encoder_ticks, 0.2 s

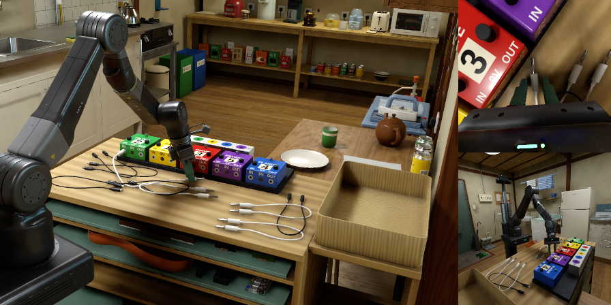R joints -8 53 79 -17 38 57, 670 -17 21, 20 -15 -97, -59 -81 0, 28. Torso joints 449. Base. Camera -536 -970 720, 77 52 -37, 57 -82 5
1956,2656,2950,1855,2477,2693,28,449,0,0,2048

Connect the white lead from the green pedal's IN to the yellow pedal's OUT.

1956,2662,2952,1852,2471,2697,28,449,0,0,2048
